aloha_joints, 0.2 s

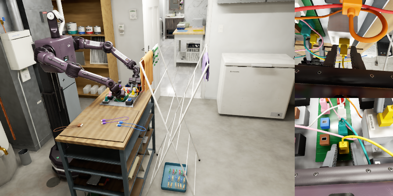R joints 74 12 -113 58 -24 29 -125, 561 81 44, -3 70 -71, 100 4 1, 29. L joints 82 26 -129 44 -9 56 -119, 648 153 83, 3 -71 -70, 100 4 0, 29. Torso joints 808. Base. Camera 1277 -1511 848, -26 87 -43, 96 27 -4
[1.426, 0.446, -2.258, 0.770, -0.163, 0.986, -2.083, 0.26, 1.293, 0.212, -1.966, 1.004, -0.424, 0.503, -2.178, 0.26, 0.808, 0.000, 0.000, 0.000]

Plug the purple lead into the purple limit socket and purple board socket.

[1.465, 0.471, -2.266, 0.812, -0.174, 0.985, -2.081, 0.26, 1.328, 0.249, -1.955, 1.068, -0.442, 0.490, -2.165, 0.26, 0.809, 0.000, 0.000, 0.000]
